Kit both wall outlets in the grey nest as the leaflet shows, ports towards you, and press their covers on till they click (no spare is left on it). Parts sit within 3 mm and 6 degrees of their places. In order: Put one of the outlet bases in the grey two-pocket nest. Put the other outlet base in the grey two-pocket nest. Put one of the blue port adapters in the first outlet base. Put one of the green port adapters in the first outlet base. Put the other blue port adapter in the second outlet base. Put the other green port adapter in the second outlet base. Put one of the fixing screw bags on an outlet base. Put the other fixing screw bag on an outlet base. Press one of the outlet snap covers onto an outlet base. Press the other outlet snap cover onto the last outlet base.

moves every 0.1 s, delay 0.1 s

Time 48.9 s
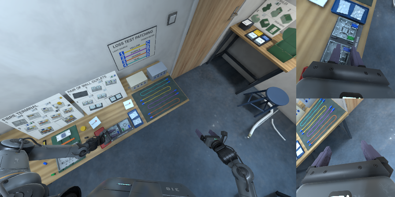C569 R598697262492577564599514496094e591623146 L425734261543576549575500433033e365612230

L463496494502460500500
L463498494502460500500
L463500493501460500500e507514487
L462502493501460501500
L463504493502460501500
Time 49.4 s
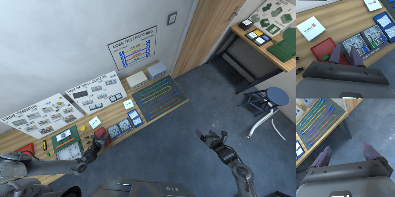C569 R599697262492577564599514496094e591623146 L404732257498575567600501502033e367617220

L465507491501461501500
L471511492501465501500
L477512495501471501500
L488511497501481501500
L495507499500490501500
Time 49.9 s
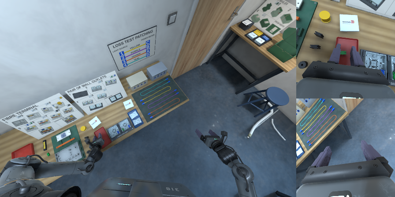C569 R599697262492577564599513496094e591623146 L388737253458573554579501561033e372624216

L499503500
hold
hold
hold
hold
hold
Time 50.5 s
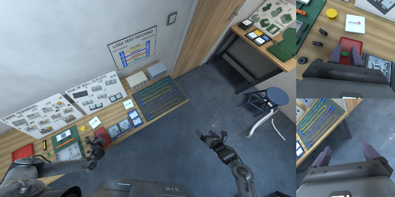C569 R599697262492577564599514496094e591623146 L388738253454573551576502565033e373625216

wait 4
L501501501
hold
hold
hold
L500503500
L501508500500499499500
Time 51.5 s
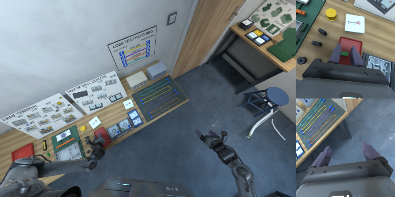C569 R599697262492577564599514496094e591623146 L388739253454573551576502565033e373626216

L501512500
L500513500500499500500
L501511500
L501508500
hold
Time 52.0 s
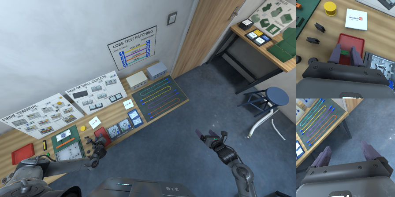C569 R599697262492577564599513496094e591623146 L388744254454573551575501566033e377629215

hold
L500500499500500500482
hold
hold
hold
hold
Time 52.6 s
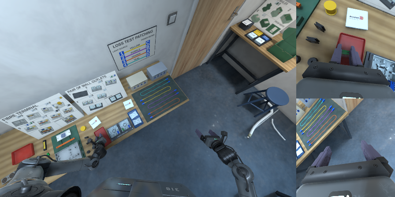C569 R599697262492577564599514496094e591623146 L388745253454573551575501566026e377629215

hold
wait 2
L501491500500501500500
L503483501500504499500
L509482502498517499500
L518484503497531499500
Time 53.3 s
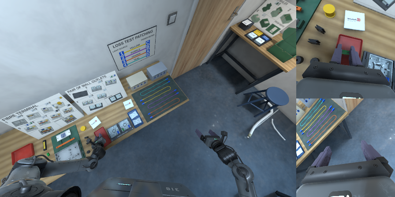C569 R599697263492577564599514496094e591623146 L390739254461574555582502557026e373625216

L524487503497538498500e484479512
L527491503496541498500
L528495503496541499500
L528498501496541500500
L529499500496542500500
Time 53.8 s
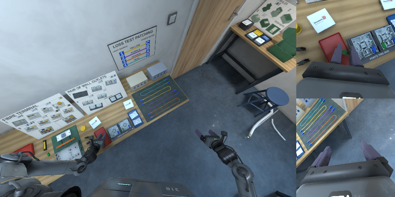C569 R599697262492577564599514496094e591623146 L405735255507579561599502486026e365614222

L529501501495542501500
L529504500495541502500
L527506499496539502500
L520507499497533502500
L513508499498525501500e505499518
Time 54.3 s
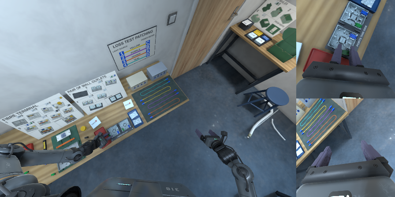C569 R599697262492577564599513496094e591623146 L419737255541583537564502424026e364608231

L507507499499515501500
L503504500499508501500
hold
L500501500500501500500
L500501500
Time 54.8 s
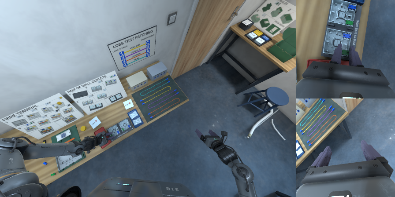C569 R599697262492577564599514496094e591623146 L421739255546584529552501414026e365608235

hold
hold
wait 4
L500501500499500501500
L500502500497500504500
L501502501497500505500
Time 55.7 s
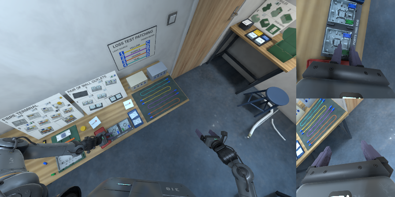C569 R599697262492577564599514496094e591623146 L421739254544586527552501414026e365608236

L501502501
L501502500
hold
L501501500
L501502500
